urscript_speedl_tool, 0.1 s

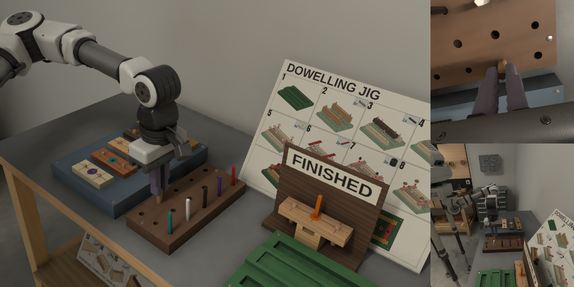R -86 531 658, -1 100 0, -63 0 -78, 10. Base. Camera 571, 3 54 84, 100 -5 0

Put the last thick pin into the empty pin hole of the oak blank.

speedl(in_tool([-0.006, -0.020, -0.085, 0.00, 0.00, 0.00]), a=5)
rq_move(255)
set_base([0.000, 0.000, 0.00])
